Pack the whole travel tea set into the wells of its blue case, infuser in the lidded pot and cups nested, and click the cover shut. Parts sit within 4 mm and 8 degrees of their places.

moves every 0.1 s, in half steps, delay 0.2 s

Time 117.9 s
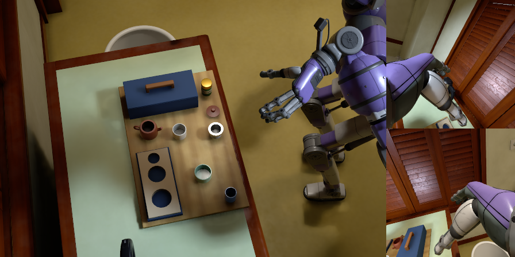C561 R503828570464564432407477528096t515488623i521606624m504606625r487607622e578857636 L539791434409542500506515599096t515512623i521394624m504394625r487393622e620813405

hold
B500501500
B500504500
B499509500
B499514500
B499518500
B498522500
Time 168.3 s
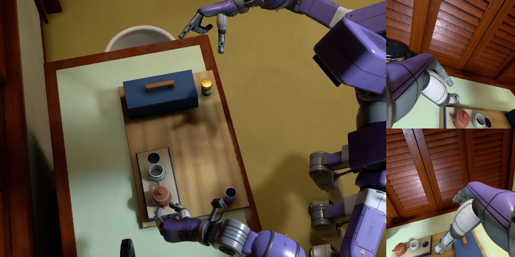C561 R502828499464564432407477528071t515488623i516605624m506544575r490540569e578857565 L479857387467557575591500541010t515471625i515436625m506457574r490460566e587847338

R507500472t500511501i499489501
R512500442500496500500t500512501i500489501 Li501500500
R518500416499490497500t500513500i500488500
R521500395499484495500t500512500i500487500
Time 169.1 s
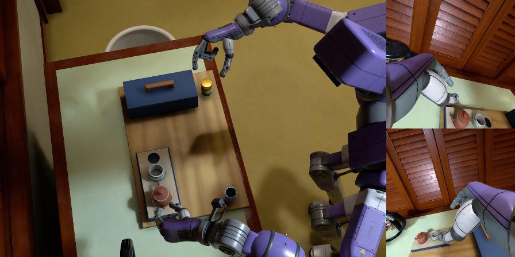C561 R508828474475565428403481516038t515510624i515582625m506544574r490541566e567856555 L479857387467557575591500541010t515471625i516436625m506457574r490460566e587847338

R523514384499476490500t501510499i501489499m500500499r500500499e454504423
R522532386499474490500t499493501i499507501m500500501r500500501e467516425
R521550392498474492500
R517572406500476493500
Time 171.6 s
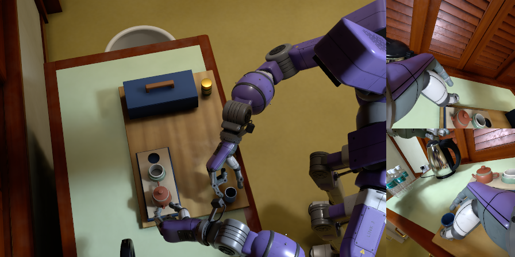C561 R523896417535561429410500456028t515517625i515577625m506544574r490540566e568886523 L479857387467557575591500541010t515471625i515436625m506457574r490460566e587847338

Rt500505500i500495500
Rt500505500i500495500
Rt500505500i500495500
Rt500503499i500497499
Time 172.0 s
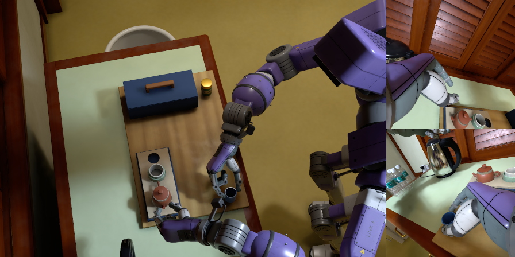C561 R522897416534561429410500456019t515523625i515572626m506544574r490540566e568886522 L479857387467557575591500541010t515471625i515436625m506457574r490460566e587847338

Rt501507498i501493498m500500499r500500499
Rt501511497i501489497m500500497r500500497
R500498500t501512497i501488497
R499480502i501489498m500500497r500500497
R494460503500502500500m500500497r500500497
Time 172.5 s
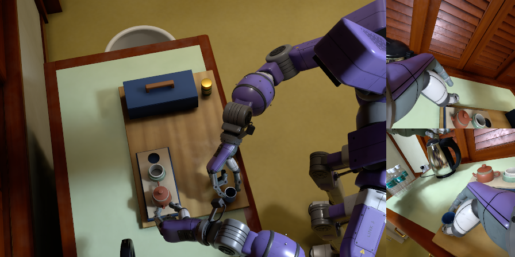C561 R522896416534562429410500456017t515525624i516570625m506544573r490540565e568886522 L479857387467557575591500541010t515471625i515436625m506457574r490460566e587847338

R472440509500510500500m500500497
R449430517500520500500m500500497r500500497
R422438527500528500500
R402460534500532500500m500500497r500501497
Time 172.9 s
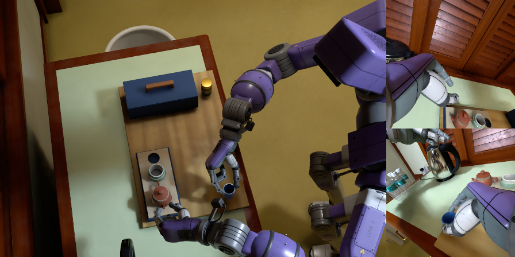C561 R520890417532562428409500459016t515526624i515570625m506544569r490541561e566884523 L479857387467557575591500541010t515471625i515436625m506457574r490460566e587847338

R390478538500534500500
R388490537500534500500e483484481
R387496539500534500500m500501497r500501498
R391502537500534500500
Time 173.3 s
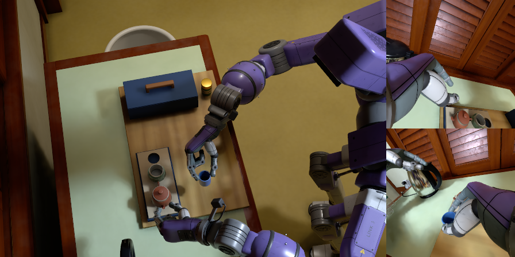C561 R501880423517561423402500479016t515526624i515570625m506544566r490541558e561878522 L479857387467557575591500541010t515471625i515436625m506457574r490460566e587847338

R400506533501530503500e476466486
R412510528501524503500e476464489
R437514521e485476487
R460520514500506500500
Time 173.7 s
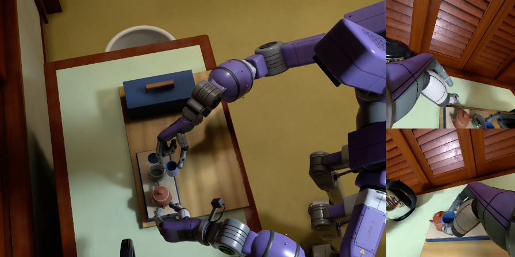C561 R478880431499561421400501501017t515526624i515570625m506545563r490542556e557873517 L479857387467557575591500541010t515471625i515436625m506457574r490460566e587847338

R480514507
hold
R500500500
hold
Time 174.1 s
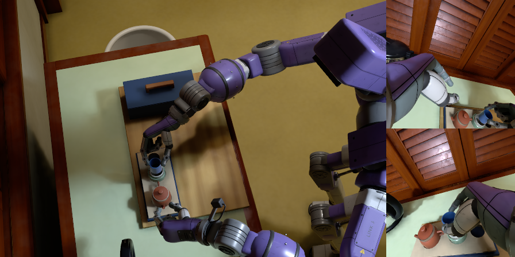C561 R468883434495561421400500507017t515526624i515570625m506545563r490542556e554870515 L479857387467557575591500541010t515471625i515436625m506457574r490460566e587847338

R500502500
R501506498
R501510498
R501512498
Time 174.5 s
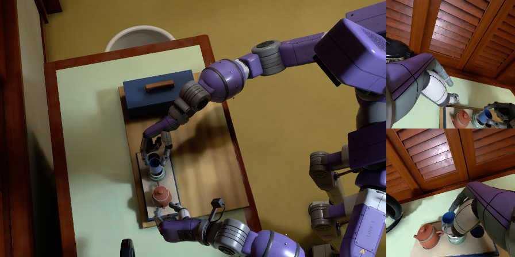C561 R468883434494561421400500507017t515526624i515570625m506545563r490542556e554870515 L479857387467557575591500541010t515471625i515436625m506457574r490460566e587847338

R500510500
R500512500
R500512500
R500512500
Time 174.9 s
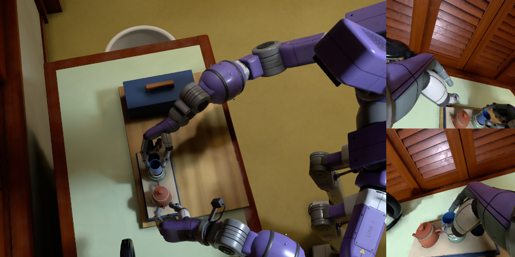C561 R468885434494562421400500507017t515526624i515570625m506545563r490542556e555870515 L479857387467557575591500541010t515471625i515436625m506457574r490460566e587847338

R500510500
R500510500
R500510500
R500512500
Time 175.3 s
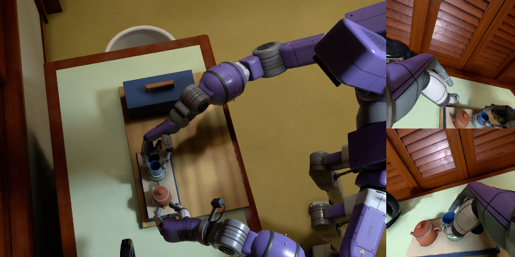C561 R468888434494562421400500507017t515526624i515570625m506545563r490542556e555871515 L479857387467557575591500541010t515471625i515436625m506457574r490460566e587847338

R500512500
R500512500t500510498r500501500
R500510500
R500510500
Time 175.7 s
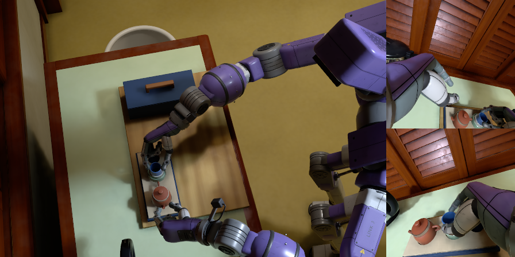C561 R468890434494561421400500507017t515526624i515570625m506545563r490542556e556872514 L479857387467557575591500541010t515471625i515436625m506457574r490460566e587847338

R500510500 Li501500500
R500512500
R500512500
Li499500500
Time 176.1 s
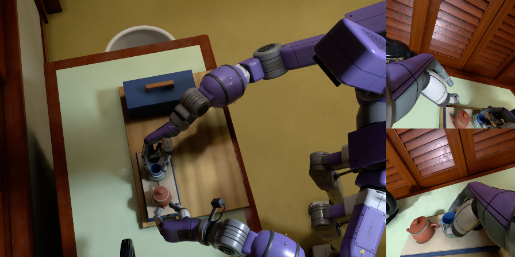C561 R468892434494561421400500507017t514525624i515570625m506545563r490543556e556873514 L479857387467557575591500541010t515471625i516436625m506457574r490460566e587847338

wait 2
Rt500505499i501494499
R500500500t499500500i499500500
Rt500499500i500501500
Rt500498500i500502500
Rt500498500i500502500
R500496500t500497500i500503500
R501480503t500494500i500504500m500499504r500498504
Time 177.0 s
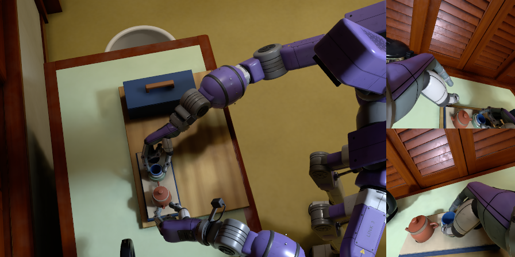C561 R468893434494562421400500507020t515523624i515572625m506545563r490543556e556873514 L479857387467557575591500541010t515471625i515435625m506457574r490460566e587847338

R506460510t500497500i500501500m500500506r500498506
R519446539500504500500t500494500i500504500m500500506r500497506
R537446568500512500500m500500506r500499505
R551458596500518500500m500499505r500499504
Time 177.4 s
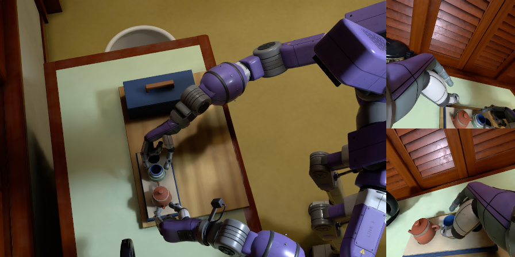C561 R469888435494562421400500508026t515519624i515575625m506544567r490541560e556872515 L479857387467557575591500541010t515471625i515435625m506457574r490460566e587847338

R559476606500520500500m500499504r500500503e554532591
R562488609500522500500r500500502
R563494610498522499500m500500501
R562496609498522499500m500500501
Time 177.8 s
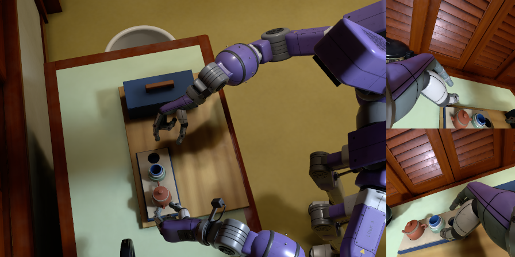C561 R479881455484562423402500521030t515515624i515578625m506543573r490540565e563876532 L479857387467557575591500541010t515471625i515435625m506457574r490460566e587847338

R561500611500522500500
R561502611501522498500
R561502611501522498500
R561502611500522500500
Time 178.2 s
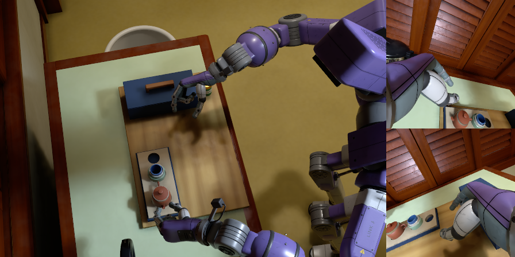C561 R491880477471561427407499536031t515515624i515578625m506543574r490540566e578879550 L479857387467557575591500541010t515471625i515435625m506457574r490460566e587847338

R562504609500522500500
R560508608498520499500
R554512598500518500500
R541518577
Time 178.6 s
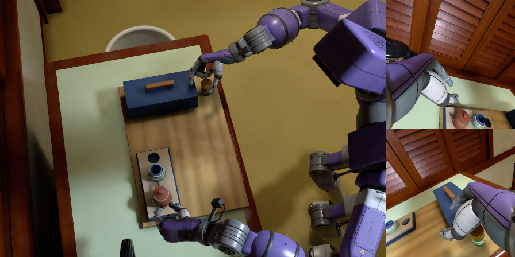C561 R503880500460561432414500550031t515515624i515578625m506543574r490540566e596876565 L479857387467557575591500541010t515471625i515435625m506457574r490460566e587847338

R528520548
R512514523
hold
hold
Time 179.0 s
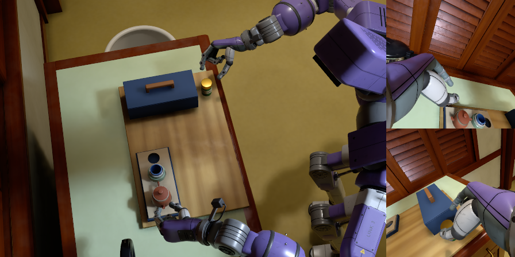C561 R510884514456561435417500556031t515515624i515578625m506543574r490540566e612867575 L479857387467557575591500541010t515471625i515435625m506457574r490460566e587847338

hold
R496512495
R493524489
R488534481
R486536480
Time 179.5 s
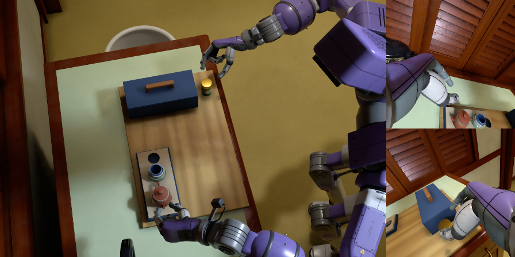C561 R510885514456561435417499556031t515515624i515578625m506543574r490540566e613867576 L479857387467557575591500541010t515471625i515435625m506457574r490460566e587847338

R488534481
R490528485t500503500i500497500
R494516490t500505500i500495500
R498506496t500505500i500495500
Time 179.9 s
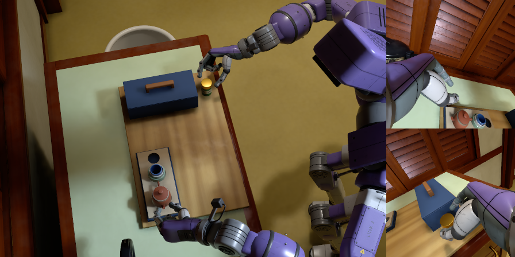C561 R508891510456561435417500556031t515515624i515578625m506543574r490540566e610874572 L479857387467557575591500541010t515471625i515435625m506457574r490460566e587847338

Rt500505500i500495500
Rt500504500i500495500
Rt500504500i500495500
Rt500504500i500495500
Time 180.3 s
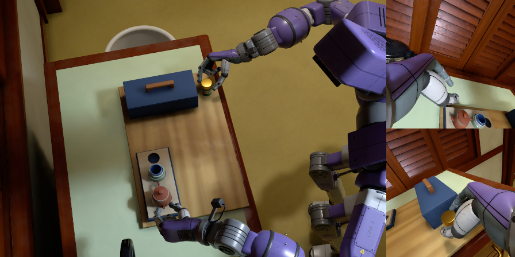C561 R507894509456561435417500556023t515520625i515573625m506543574r490540566e610876570 L479857387467557575591500541010t515471625i515435625m506457574r490460566e587847338

Rt500505500i500494500
Rt500502499i500497499
Rt500506498i501493498m500500498r500500499
Rt500511497i501489497m500500497r500500497
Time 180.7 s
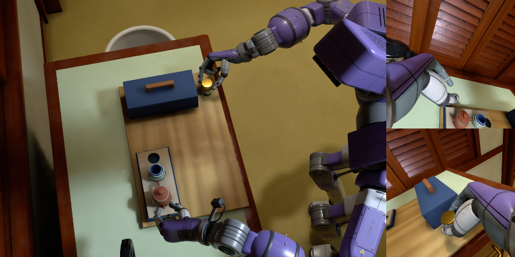C561 R507894509456561435417500556018t515523625i515570626m506543574r490540566e610876570 L479857387467557575591500541010t515471625i515435625m506457574r490460566e587847338

Rt501512497m500500497
R500496500t501512498i501489498m500500497r500500497
R500480500m500500497r500500497
R498456499i502489497m500500497
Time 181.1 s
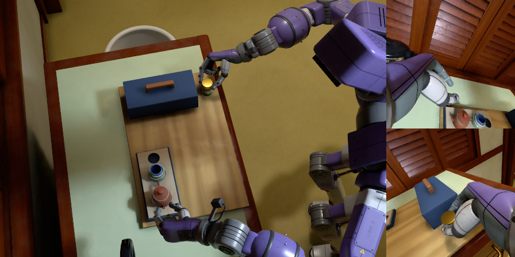C561 R507894509456562435417500556017t515524624i515568625m506543572r490540563e610876570 L479857387467557575591500541010t515471625i515435625m506457574r490460566e587847338

R494426494m500500497r500500497
R490404485
R479402465m500500497r500501497
R462412441
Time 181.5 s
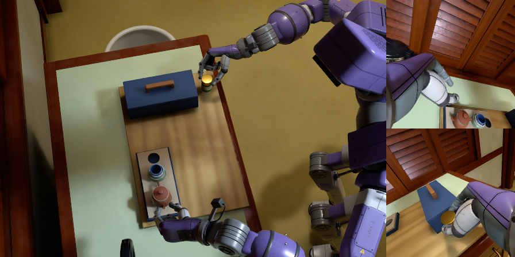C561 R507885509456561435417499556017t515524624i515568625m506543568r490540560e607873571 L479857387467557575591500541010t515471625i515435625m506457574r490460566e587847338

R446448421m500500497r500501498
R435478405
R433496397m500501498r500501499
R432500394
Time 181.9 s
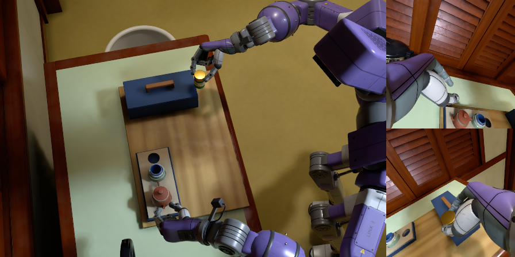C561 R500869498456562435417500556017t515524624i516568625m506543565r490541557e590873564 L479857387467557575591500541010t515471625i515435625m506457574r490460566e587847338

R433500397
R431500396500502500500
R431500396
R433504397
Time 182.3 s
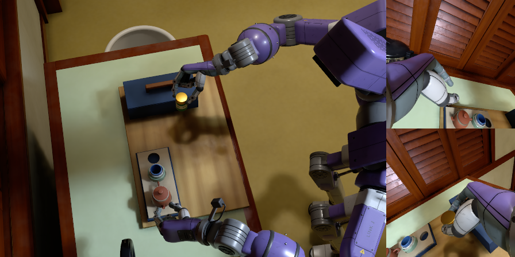C561 R486868477456562435417500555017t515524624i516568625m506544563r490542556e571876545 L479857387467557575591500541010t515471625i515435625m506457574r490460566e587847338

R435518400e449470420
R441538413e458456446
R456562440e471458479
R475578467e483466502
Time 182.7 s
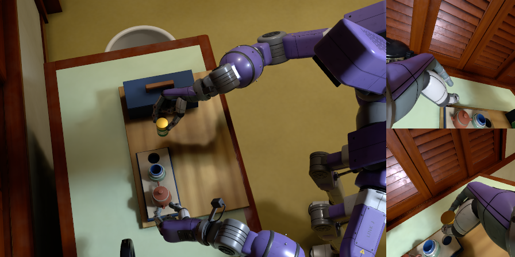C561 R472869456456562435417500556017t515524624i516568625m506544563r490542556e558872526 L479857387467557575591500541010t515471625i515435625m506457574r490460566e587847338

R490576490e491474516
R497556501e495478516
R500532504e498486511
hold
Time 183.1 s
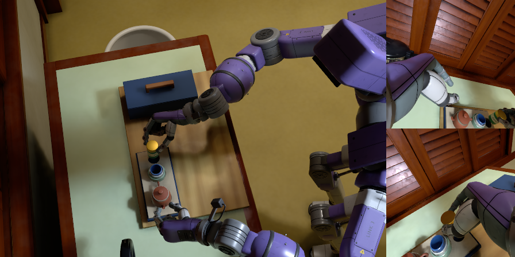C561 R466882446456562435417500556017t515524624i516568625m506544563r490542556e553865523 L479857387467557575591500541010t515471625i515435625m506457574r490460566e587847338

hold
hold
hold
R497504501498500496500t503512498r500501499
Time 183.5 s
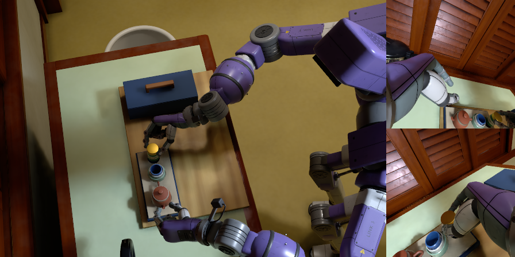C561 R466887447456562435417500556017t515524624i516568625m506544563r490542556e553863524 L479857387467557575591500541010t515471625i515435625m506457574r490460566e587847338

R497508501497500494500
R497512501499500495500
R498512499
R501514498t500511497
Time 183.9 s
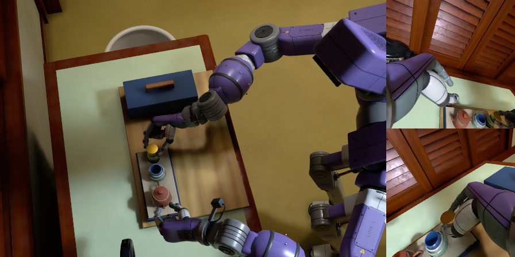C561 R466888447458562434417503556017t517524625i516568625m506544563r490543556e553863524 L479857387467557575591500541010t515471625i515435625m506457574r490460566e587847338

R501512498
R500512500
R500512500
R500512500
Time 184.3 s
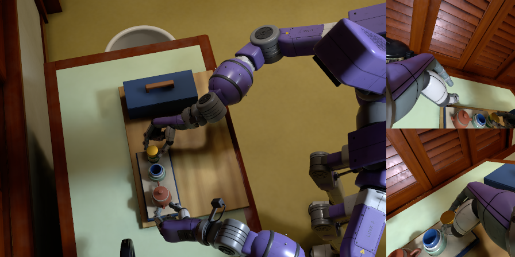C561 R466890447458562434417503556017t516524624i516568625m506544563r490543556e553864524 L479857387467557575591500541010t515471625i515435625m506457574r490460566e587847338

R500510500
R500506500
hold
hold
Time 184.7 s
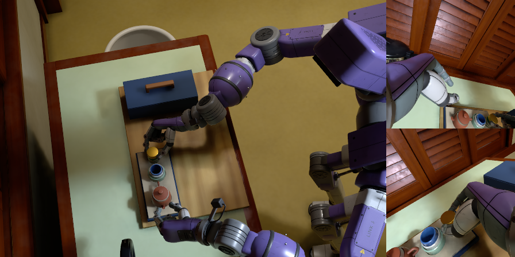C561 R466892447458562434417503556017t516524624i516568625m506544563r490543556e554865523 L479857387467557575591500541010t515471625i515435625m506457574r490460566e587847338

R499500502t500506499i500495499
Rt500501500i499500500
Rt500499500i500501500
R500500500t500498500i500502500
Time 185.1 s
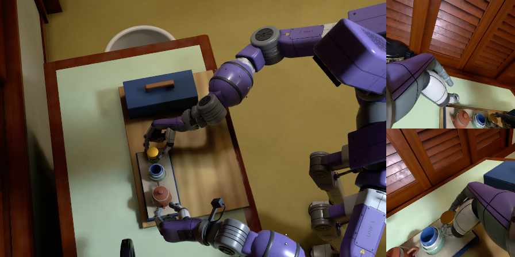C561 R466892447458562434417503556018t516523624i515568625m506544563r490543556e554865523 L479857387467557575591500541010t515471625i515435625m506457574r490460566e587847338

Rt500498500i501502500
R500496500t500497500i500503500
R500480500t500497500i500503500
R501460503500502500500i500503500m500500501r500499501
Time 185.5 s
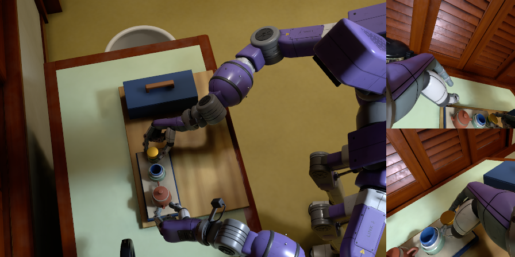C561 R466892447458562434417503556021t516521624i516571625m506544563r490543556e554865523 L479857387467557575591500541010t515471625i515435625m506457574r490460566e587847338

R504438521502510497500i500503500m500499505r500498505
R509428540506522494500t499504500i500498500m500499511r500497510
R513434570509534492500t499506500i500496500r500498509
R519452592510544487500e491444532
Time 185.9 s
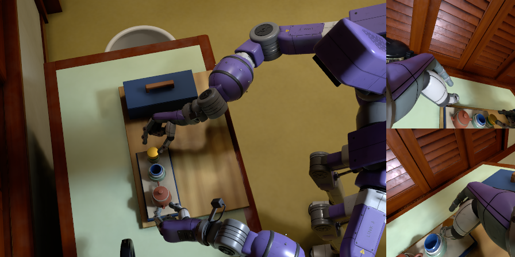C561 R466883450456563437420504560025t516519624i515574625m506544566r490541558e553862525 L479857387467557575591500541010t515471625i515435625m506457574r490460566e587847338

R521470607511550485500t500504500i500496500e493430540
R521484611512550486500t500503499e496438535
R521494611513550485500t500501500i500499500e501444531
R520498613513550485500t500502500i500498500e501442526
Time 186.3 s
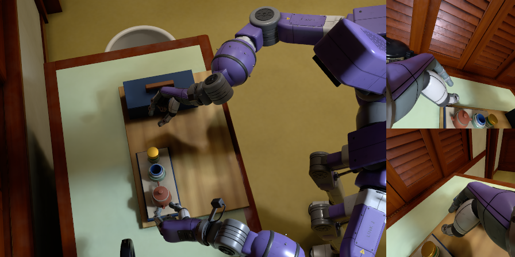C561 R470874469445571457442505581017t515525624i516570625m506543574r490540566e551851531 L479857387467557575591500541010t515471625i515435625m506457574r490460566e587847338

R519498608512546486500t500505499i500494499m500500498r500500498e504440525
R518500601510540487500t500501500i500499500m499500500r500500501e507444525
R513500581507526492500t499498500i499501500m500500501r500500501e510454527
R508500558505512496500r500500501e511474525
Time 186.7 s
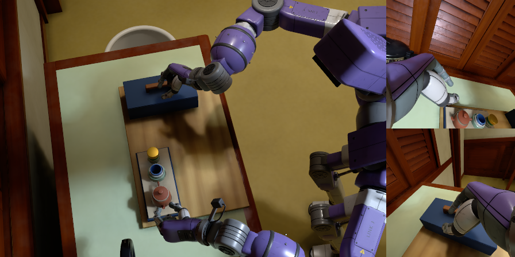C561 R473874492441579481471501596011t515528624i516566625m506543573r490540565e551840537 L479857387467557575591500541010t515471625i515435625m506457574r490460566e587847338

R505502531e510490519
Rt500499500
hold
hold
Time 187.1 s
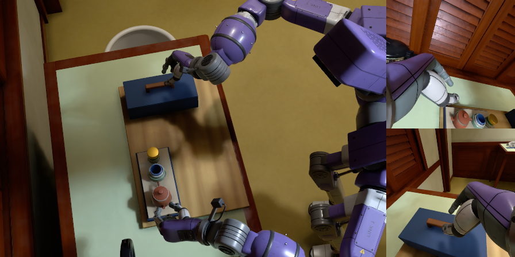C561 R475874502442581488479500598015t515525624i515568625m507543574r490540566e553834542 L479857387467557575591500541010t515471625i515435625m506457574r490460566e587847338

R490518497
R481534496
R478546494
R480540495t500502500i500498500
R486528496t500504500i500496500
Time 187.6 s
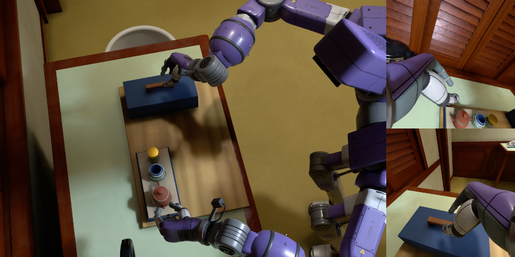C561 R473878502443581488479500598015t515525624i515568625m507543574r490540566e553835540 L479857387467557575591500541010t515471625i515435625m506457574r490460566e587847338

hold
Rt500504500i500496500
Rt500503500i500496500
Rt500503500i500496500
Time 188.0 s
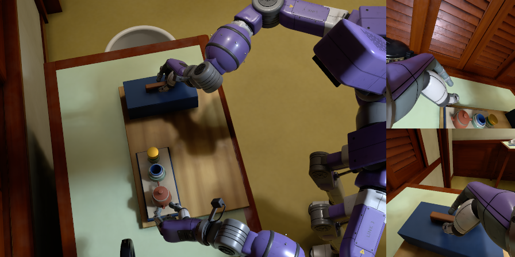C561 R470883501443581488479500598011t515528624i515565625m507543574r490540566e552838538 L479857387467557575591500541010t515471625i515435625m506457574r490460566e587847338

Rt500503500i501496500
Rt500503500i501495500
Rt500503500i500499500
Rt501508498i501491497m500500499r500500499
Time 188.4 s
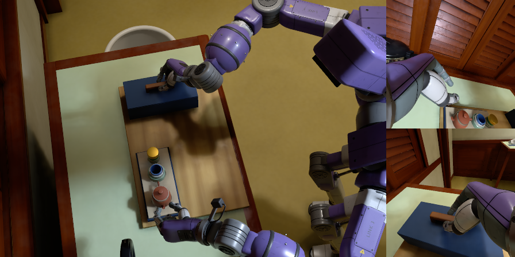C561 R470883501443581488479500598005t515532624i515561625m507543575r490540566e552838538 L479857387467557575591500541010t515471625i515435625m506457574r490460566e587847338

Rt502518493i503481492m500500497r500500497
Rt503526489i505473488
R501496498i505475488m500500497r500500497
R501478498t503526489i505474488m500500497r500500497
R501454494500496500500m500500497
